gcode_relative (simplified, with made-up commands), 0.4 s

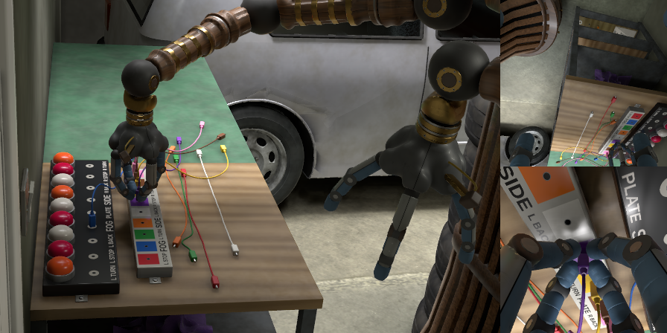R 741 -269 64, -2 -5 -100, 42 -91 4, 16, tips 0 -18 179, 18 0 179, 1 18 179, -18 -1 179. L 394 368 322, 5 -20 -98, 53 83 -15, 195, tips 0 110 179, 110 0 179, 0 -110 179, -110 0 179. Base. Camera 892 1336 885, -23 -88 -42, -97 21 10

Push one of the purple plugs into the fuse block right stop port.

T1 G91 G1 X-0.4 Y2.5 Z-3.6 A0.0 B0.0 C0.0 S0.8
T1 M100 (middle) -1.5 0.1 0.4
T1 M100 (ring) 1.1 0.8 0.1
